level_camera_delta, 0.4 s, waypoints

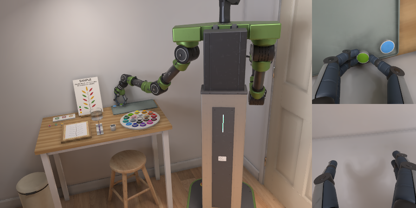R 703 590 2180, 20 13 97, 3 -99 12, 126, tips 0 -75 146, 12 74 147, -12 74 147. L -357 923 2174, -2 100 6, -99 -3 14, 21, tips 0 19 144, 12 -19 146, -12 -20 146. Base. Camera 1746, -3 40 92, 100 7 0

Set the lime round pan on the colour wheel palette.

R500500500t500500500i500500500m500500500 L501491500500500500485t500489496i500509498m500510497 B500500500
